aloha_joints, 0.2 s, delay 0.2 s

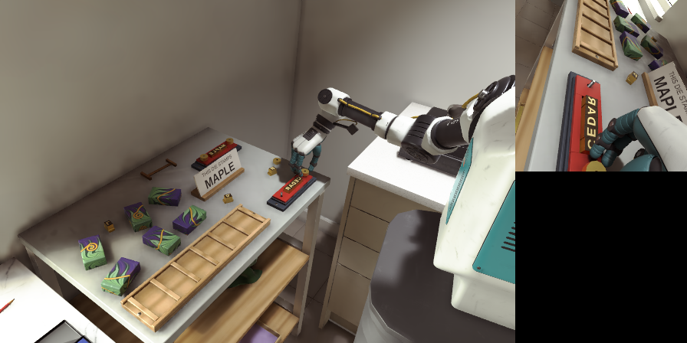R joints 21 45 65 77 -83 -75, 438 -485 907, 0 1 -100, 56 83 0, 29, tips 15 25 124, 24 69 125, 6 69 125, -10 40 66, -22 40 59. Torso joints 462. Base. Camera 144 562 1654, 33 -75 -58, -90 -43 4
[0.370, 0.794, 1.133, 1.352, -1.444, -1.314, 0.30, 0.015, 0.025, 0.124, 0.024, 0.069, 0.125, 0.006, 0.069, 0.125, -0.010, 0.040, 0.066, -0.022, 0.040, 0.059, 0.462, 0.000, 0.000, 0.000]

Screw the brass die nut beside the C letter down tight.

[0.375, 0.791, 1.125, 1.348, -1.447, -1.318, 0.21, 0.015, 0.030, 0.124, 0.024, 0.065, 0.125, 0.006, 0.065, 0.125, -0.010, 0.040, 0.067, -0.022, 0.039, 0.059, 0.462, 0.000, 0.000, 0.000]
